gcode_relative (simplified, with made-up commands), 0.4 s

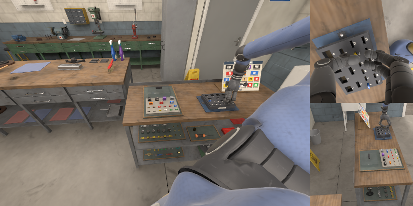R 320 -916 65, -7 3 -100, -57 82 7, 9, tips 0 -15 155, 15 17 160, -15 17 160. Base. Head -37 40. Camera 119 -60 612, 61 -46 -65, -61 -80 0

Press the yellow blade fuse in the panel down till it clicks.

G91 G1 X0.3 Y0.4 Z-10.5 A0.0 B0.0 C0.0 S15.6
M100 (thumb) 0.0 -3.9 3.3
